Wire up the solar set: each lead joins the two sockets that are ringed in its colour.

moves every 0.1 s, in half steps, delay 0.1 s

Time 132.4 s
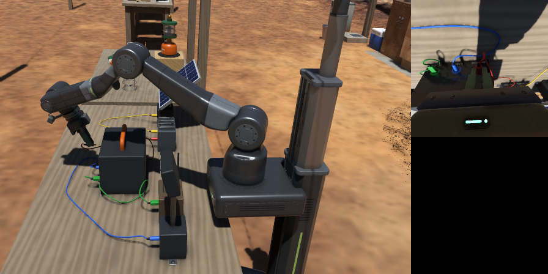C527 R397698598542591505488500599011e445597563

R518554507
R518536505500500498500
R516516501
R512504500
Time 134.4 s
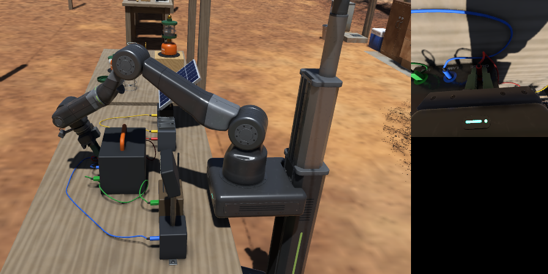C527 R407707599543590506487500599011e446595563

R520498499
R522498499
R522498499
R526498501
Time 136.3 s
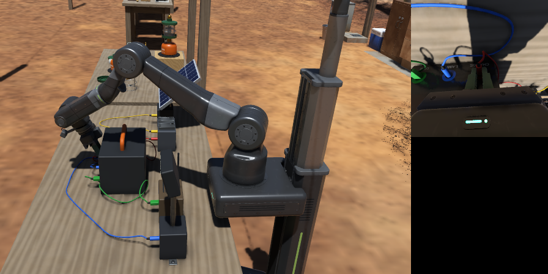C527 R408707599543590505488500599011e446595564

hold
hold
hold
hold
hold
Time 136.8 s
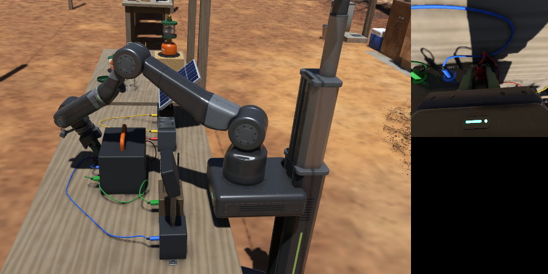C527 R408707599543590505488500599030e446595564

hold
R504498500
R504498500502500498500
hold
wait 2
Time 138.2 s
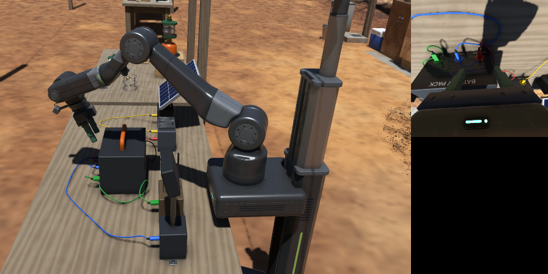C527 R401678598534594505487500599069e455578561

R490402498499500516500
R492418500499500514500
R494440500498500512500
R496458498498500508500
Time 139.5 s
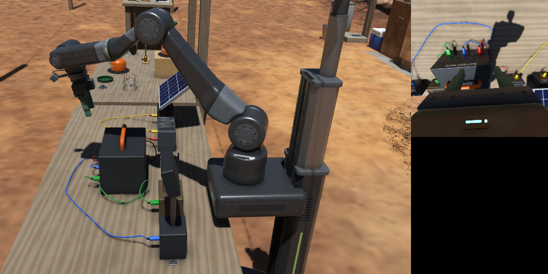C527 R399658598522597503487500599069e464566560

hold
hold
hold
hold
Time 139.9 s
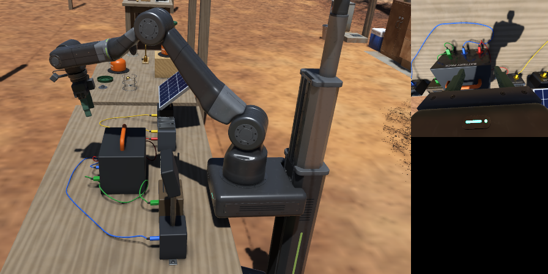C527 R399658598522597503487500599069e464566560

done
